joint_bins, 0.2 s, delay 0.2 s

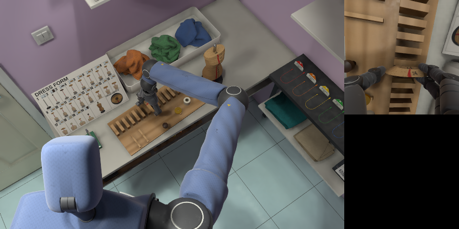R joints 70 15 -96 79 -69 -18 102, 773 71 51, 5 9 -99, 64 76 10, 79, tips 0 -52 176, 15 52 178, -15 48 178. Torso joints 912. Base. Camera -58 -271 1668, 44 12 -89, 16 -99 -5

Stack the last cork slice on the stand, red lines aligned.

129 128 129 129 127 128 129 107 128 128 128 128 128 128 128 128 128 128 128 128 128
